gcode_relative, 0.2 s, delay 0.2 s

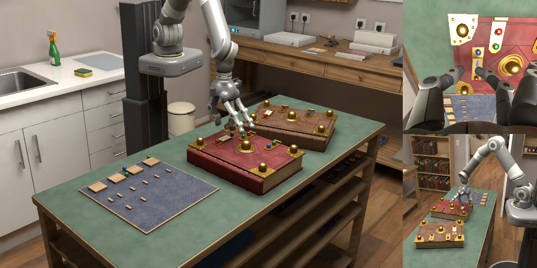R 503 -267 996, 0 0 -100, 97 -25 0, 23, tips 0 -24 176, 30 124 158, 0 22 178, -30 124 157. Base. Camera 1200 -1557 1616, -48 77 -42, 85 53 0

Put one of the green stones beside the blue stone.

G91 G1 X-23.5 Y-42.3 Z-2.7 A0.0 B0.4 C0.4 S23.2
